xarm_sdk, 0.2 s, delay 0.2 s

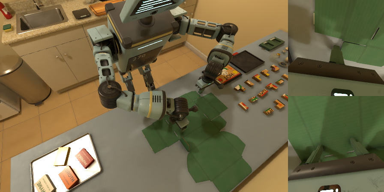R 575 -68 876, 0 14 -99, 100 -2 0, 89. L 475 212 872, 0 1 -100, -3 -100 -1, 0. Base. Camera 747 -371 1584, -50 27 -82, 50 87 -2
right.set_servo_cartesian([574.8, -68.2, 876.0, 180.0, -8.3, 88.9])
right.set_gripper_position(687)
left.set_servo_cartesian([475.3, 211.7, 872.0, -179.7, -0.2, -1.4])
left.set_gripper_position(0)
base.move(0.0, 0.0, 0.0)

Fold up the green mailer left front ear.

right.set_servo_cartesian([574.8, -68.2, 864.1, 180.0, -8.2, 88.8])
left.set_servo_cartesian([477.1, 198.3, 870.1, -180.0, 0.1, -0.5])
base.move(0.1, 0.0, 0.0)
